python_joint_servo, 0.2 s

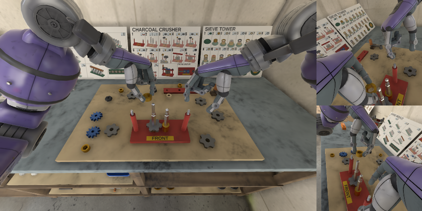R joints 103 61 -52 122 105 -73 17, 411 -111 193, -26 23 -94, 65 76 0, 33, tips 15 14 124, 15 80 125, 6 43 74, -10 40 65. L joints 90 31 -32 120 79 -96 35, 439 32 199, -23 -25 -94, -75 66 0, 11, tips 15 -28 124, 15 -64 125, 6 -45 63, -10 -43 56. Torso joints 366. Base. Head 0 45. Camera 186 0 407, 71 0 -71, 0 -100 0
right.servo_j([1.802, 1.066, -0.905, 2.133, 1.835, -1.278, 0.301])
right.gripper.move(0.033)
right.move_thumb(0.015, 0.014, 0.124)
right.move_index(0.015, 0.080, 0.125)
right.move_middle(0.006, 0.043, 0.074)
right.move_ring(-0.010, 0.040, 0.065)
left.servo_j([1.576, 0.543, -0.553, 2.097, 1.380, -1.679, 0.615])
left.gripper.move(0.011)
left.move_thumb(0.015, -0.028, 0.124)
left.move_index(0.015, -0.064, 0.125)
left.move_middle(0.006, -0.045, 0.063)
left.move_ring(-0.010, -0.043, 0.056)
torso.move(0.366)
base.move(0.000, 0.000, 0.000)
head.move(-0.001, 0.786)

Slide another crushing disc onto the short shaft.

right.servo_j([1.699, 1.196, -0.859, 2.123, 1.947, -1.278, 0.067])
right.move_thumb(0.015, 0.013, 0.124)
right.move_middle(0.006, 0.043, 0.073)
right.move_ring(-0.010, 0.040, 0.066)
left.servo_j([1.580, 0.511, -0.572, 2.105, 1.376, -1.672, 0.624])
left.gripper.move(0.000)
left.move_thumb(0.016, -0.038, 0.121)
left.move_index(0.016, -0.054, 0.122)
left.move_middle(0.006, -0.044, 0.063)
left.move_ring(-0.010, -0.042, 0.056)
